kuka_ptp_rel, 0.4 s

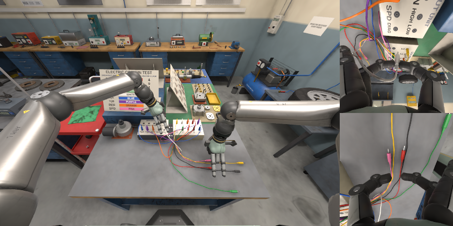R joints 97 47 -115 117 -71 3 -26, 415 -224 86, -13 3 -99, -99 -7 13, 18, tips 0 -19 129, 23 103 129, 0 17 131, -23 101 131. L joints 88 27 -91 79 -64 13 -34, 619 28 168, 4 -45 -89, 100 2 3, 6, tips 0 13 128, 23 -97 134, 0 -10 131, -23 -104 128. Torso joints 860. Base. Head 0 44. Camera 137 -1 690, 72 0 -70, 0 -100 0

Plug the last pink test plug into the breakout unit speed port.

R: PTP_REL {A1 -4.29, A2 -2.66, A3 -3.94, A4 -5.30, A5 4.94, A6 -5.44, A7 -2.57}
R: GRIP(18.2)
L: PTP_REL {A1 2.59, A2 -12.64, A3 -4.93, A4 -20.69, A5 -6.45, A6 2.71, A7 3.43}
L: GRIP(0.0)
SET_torso({t1 -2.3})
